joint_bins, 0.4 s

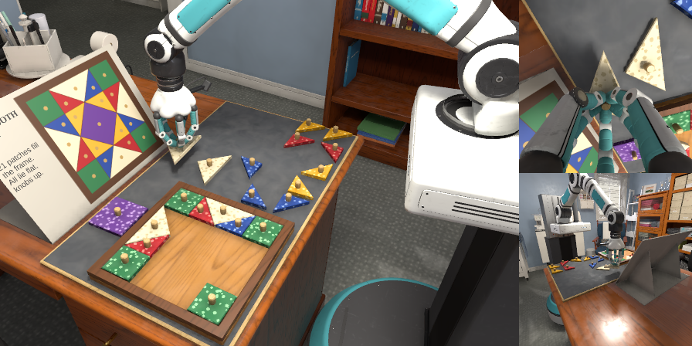R joints 2 53 77 0 49 -96, 701 -24 86, 0 -1 -100, -8 100 -1, 9, tips 0 -12 146, 12 -3 146, 7 10 146, -7 10 146, -12 -3 146. Torso joints 686. Base. Camera 241 770 704, 23 -74 -63, -95 -30 1

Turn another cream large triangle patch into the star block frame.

109 110 152 129 122 200 0 128 128 128 128 128 128 128 128 128 128 128 128 128 128 128 128 128 128 128
